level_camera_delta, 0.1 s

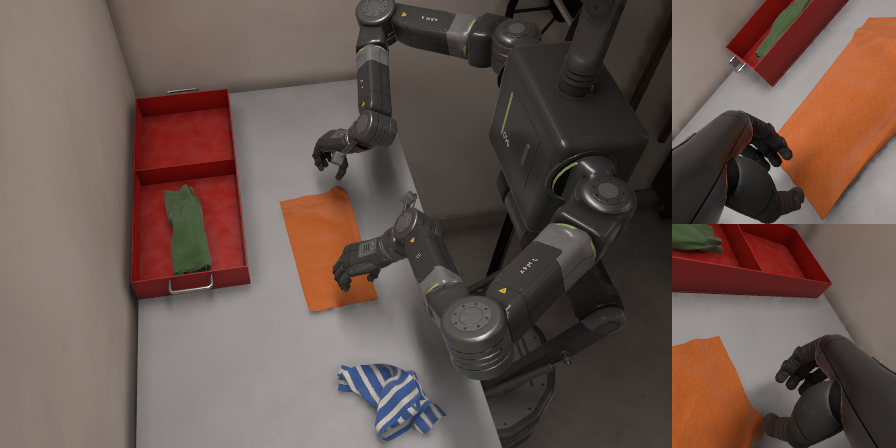R -10 1142 1062, -4 100 1, -76 -4 65, 35, tips 15 22 125, 21 72 126, 4 72 126, -13 71 121, -28 74 109. L 54 1157 768, 0 100 0, 99 0 -12, 31, tips 15 -24 125, 21 -70 125, 4 -70 125, -12 -71 122, -28 -72 109. Base. Camera 1234, 0 79 62, 100 0 0

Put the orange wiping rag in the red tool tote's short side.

R489490508502481504501t500500500i500501500m500500500r500500500l500499500 L497493504500501501501t500500500i500500500m500500500r500500500l500500500 B500500500
